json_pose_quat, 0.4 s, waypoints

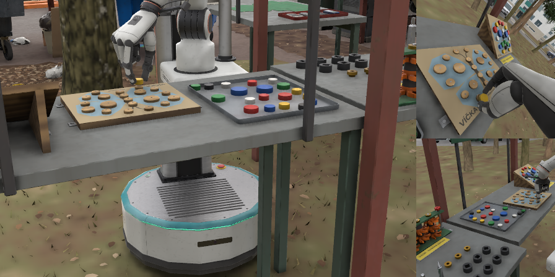R 497 -284 55, 0 0 -100, 54 -84 0, 12, tips 21 43 177, 22 89 178, 9 64 89, -14 61 80, -31 59 72. Camera 2175 -516 483, -90 24 -35, 26 97 -1
{"arm": {"position": [0.497, -0.284, 0.055], "rotation": [0.002, -0.960, -0.281, -0.001], "gripper": 0.012, "thumb": [0.021, 0.043, 0.177], "index": [0.022, 0.089, 0.178], "middle": [0.009, 0.064, 0.089], "ring": [-0.014, 0.061, 0.080], "little": [-0.031, 0.059, 0.072]}}

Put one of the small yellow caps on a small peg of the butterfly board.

{"arm": {"position": [0.501, -0.285, 0.055], "rotation": [0.001, -0.960, -0.281, 0.000], "gripper": 0.000, "thumb": [0.022, 0.049, 0.176], "index": [0.023, 0.083, 0.176], "middle": [0.009, 0.064, 0.090], "ring": [-0.015, 0.061, 0.080], "little": [-0.030, 0.059, 0.073]}}
